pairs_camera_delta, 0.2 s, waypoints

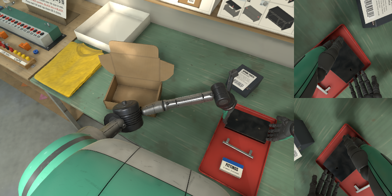R 458 84 799, -69 -25 68, 56 41 72, 32, tips 55 104 74, 27 143 97, 4 158 96, -18 149 91, -40 123 85. L 414 69 813, 89 44 12, 18 -9 -98, 31, tips 56 -104 74, 27 -143 97, 4 -156 99, -18 -147 94, -40 -123 85. Base. Camera 838, -6 -56 -83

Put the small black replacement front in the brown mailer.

R: position x=-5 y=-2 z=+1 rotation rx=+0.5 ry=-1.5 rz=+0.1 grip=-2 thumb thumb_x=+0 thumb_y=-1 thumb_z=+0 index index_x=+0 index_y=+0 index_z=+0 middle middle_x=-1 middle_y=-6 middle_z=+8 ring ring_x=+0 ring_y=-8 ring_z=+9 little little_x=+0 little_y=+0 little_z=+0 | L: position x=+5 y=+2 z=-4 rotation rx=-1.0 ry=+1.5 rz=-0.8 grip=-3 thumb thumb_x=-1 thumb_y=+0 thumb_z=+0 index index_x=+0 index_y=+0 index_z=+0 middle middle_x=-1 middle_y=+6 middle_z=+5 ring ring_x=+1 ring_y=+5 ring_z=+5 little little_x=+0 little_y=+0 little_z=+0 | base forward=+0 left=+0 turn_left=+0.0
